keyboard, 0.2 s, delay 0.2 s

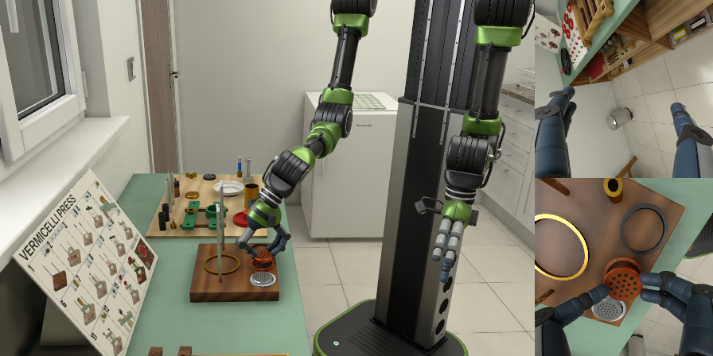R -5 626 1037, -2 100 0, 87 2 50, 36, tips 0 -27 129, 12 27 131, -12 27 131. L 364 516 819, -34 70 -63, 33 71 62, 126, tips 0 75 145, 12 -74 147, -12 -74 147. Base. Camera 683, 0 37 93, 100 -1 0

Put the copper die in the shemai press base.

R> x15
